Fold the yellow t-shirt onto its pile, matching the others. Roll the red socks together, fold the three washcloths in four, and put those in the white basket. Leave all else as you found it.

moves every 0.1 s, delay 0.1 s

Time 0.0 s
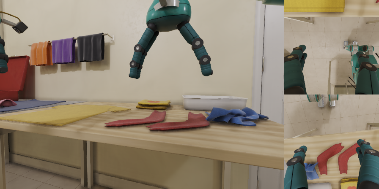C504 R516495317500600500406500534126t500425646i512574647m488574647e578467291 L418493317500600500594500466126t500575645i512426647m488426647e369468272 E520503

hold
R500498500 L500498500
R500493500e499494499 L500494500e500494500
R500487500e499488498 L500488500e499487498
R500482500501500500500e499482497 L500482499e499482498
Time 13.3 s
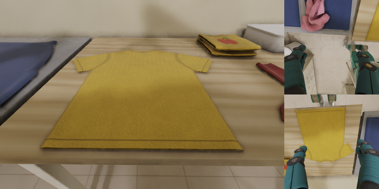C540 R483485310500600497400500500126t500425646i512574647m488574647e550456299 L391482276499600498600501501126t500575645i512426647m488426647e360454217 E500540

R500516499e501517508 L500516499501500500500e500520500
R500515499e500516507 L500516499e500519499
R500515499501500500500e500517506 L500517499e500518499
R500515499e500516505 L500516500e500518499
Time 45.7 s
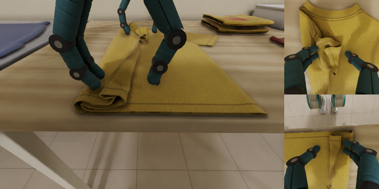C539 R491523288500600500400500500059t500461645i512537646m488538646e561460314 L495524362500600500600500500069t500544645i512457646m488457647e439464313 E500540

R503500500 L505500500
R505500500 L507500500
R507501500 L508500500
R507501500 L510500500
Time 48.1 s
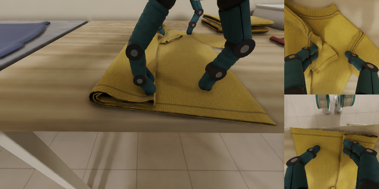C539 R509525288500600499400500500059t500461645i512537646m488538646e581460310 L524525362500600500600500500070t500544645i512457646m488456647e481463301 E500540

L500501500500500500500
L500501500m500501500
hold
Li500500499
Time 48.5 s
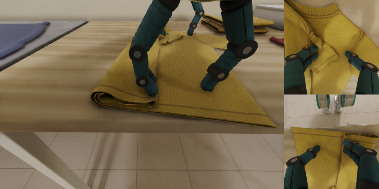C539 R509525288500600499400500501059t500461645i512537646m488538646e581460310 L524525362500600500600500500070t500544645i512457647m488457646e484463299 E500540

Rt500504500i500496500m500496500 Lt500496500i500504499m500505500
R500499500i500497500m500497500 L500500500t500495500i500510499e493502506
R500498500t500515498i500489499m500489499 L500498500t500495500i500505500m500505500e487500509
R500496500t500503500i500498500m500497500 L500496500t500495500i500505500m500505500e486498509
R500494500t500514497i500489498m500489498 L500493499t500495500i500504500m500505500e486497508
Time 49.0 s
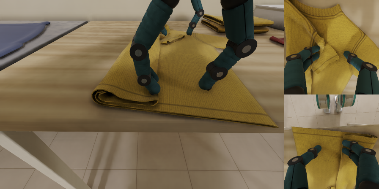C539 R509525288500600500400500500051t500466645i512534646m488534646e581460310 L524525362500600500600500500061t500540645i512463646m488461646e481463301 E500540

R501492500t500495501i500502501m500502501 L499491499t500495500m500505500e485496507
R500490501i500503501 L498489499m500503500e485493507
R500489500 L497489497500501500500t500488498i500509499m500509499e483493507
R501488501 L496488497t500496500i500503500m500503500
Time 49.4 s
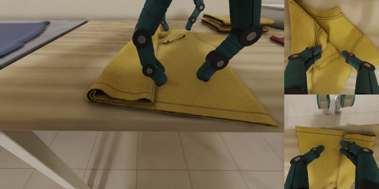C540 R512517285500600500400500501043t500470645i512530646m488530646e584454306 L526517357500600500600500500052t500535645i512466646m488465646e477457301 E500540

R502487501 L496488497t500502500i500499500m500501500
R503487501 L496489496t500506501m500497501
R505487502 L495487496
R508487504 L493487495
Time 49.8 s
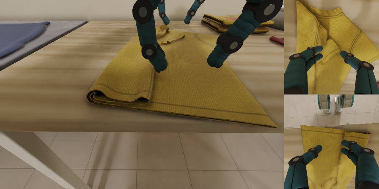C539 R510516289500600500400500501049t500466645i512533647m488532647e582454309 L522516360500600500600500500047t500533645i512468646m488468646e468458308 E500540

R511486505 L492488495
R513486505 L492488495
R516486506 L491488494500500500500
R519486507e521486487 L490488494
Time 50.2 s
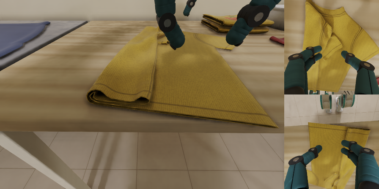C539 R515510291500600500400500501049t500466645i512533647m488532647e588450307 L519511357500600500600500499050t500534645i512467646m488467647e461455310 E500540

R521486508e523487485 L489488494
R523486509 L489488493
R526485510 L488488493
R528485510 L487488493
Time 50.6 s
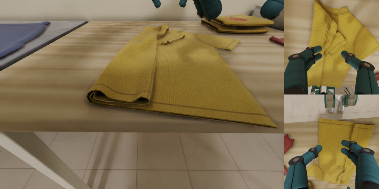C539 R524503294500600500400500501049t500466645i512533647m488532647e599445300 L514505355500600500600500500050t500534645i512467646m488467647e453452312 E500540

R530485511 L486488493
R531485512501500499500 L485488492
R532485512 L485489492
R530486512 L486490493
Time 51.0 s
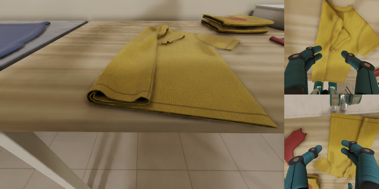C539 R537497299500600500400500501049t500466645i512533647m488532647e611442290 L508500351500600500600500500050t500534645i512467646m488467647e444449312 E500540

R526488510 L488491494
R521490508 L490493495
R515494505 L493495496
R509496504 L495497497
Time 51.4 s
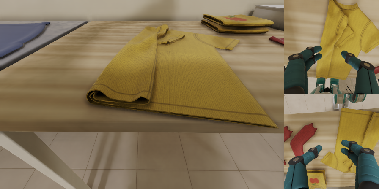C539 R548491304500600500400500501049t500466645i512533647m488532647e619441280 L502496348500600500600500500050t500534645i512467646m488467647e437448312 E500540

R505498502
hold
hold
hold
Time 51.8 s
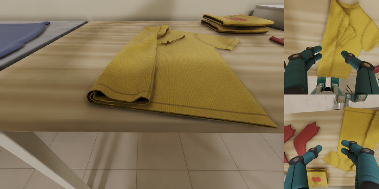C539 R551490305500600500400500501049t500466645i512533647m488532647e620440278 L501495348500600500600500500050t500534645i512467646m488467647e436447312 E500540

R500500503t500505500i500495500m500494500 L497500498t500495500i500504501m500506500
R500500506 L493500495
R500500510i500495500 L489500492500501500500t500495500i500505500
R500501514t500505500i500495500m500496500 L485500489t500495500i500505500m500504500
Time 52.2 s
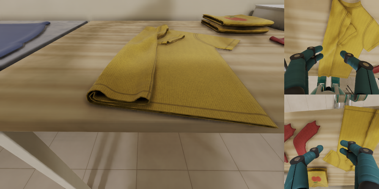C539 R551490307500600500400500501042t500470645i512529647m488528647e620441278 L499495346500600500600500499043t500530646i512470647m488471647e434447312 E500540

R500501518500501500500t500507499i500494499m500494499 L481500485t500496499i500503499m500504499
R500501521t500503500i500497500m500498500e494500508 L478500481500501500500t500488497i500510498m500510498
R500501525500501500500t500507498i500494498m500494498 L475500477t500497499i500502499m500503499
R499501529500502500500t500499500i500501500m500501500 L473500475499501500500t500492498i500507499m500507498
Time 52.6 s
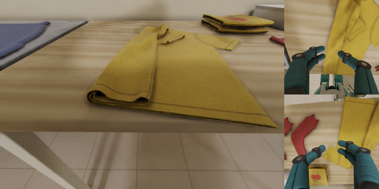C539 R551491315500600500400500502032t500475645i512524646m488524647e618441282 L490495339500600501600500498028t500522644i512476646m488478646e423447311 E500540

R498503530500502500500 L474500474499502500500t500505502i500498501m500496501
R498503530m500503501 L476500474i500498501
R497503530500501500500t500498501i500501501 L478500474500502500500
R496504528500502500500 L481500475
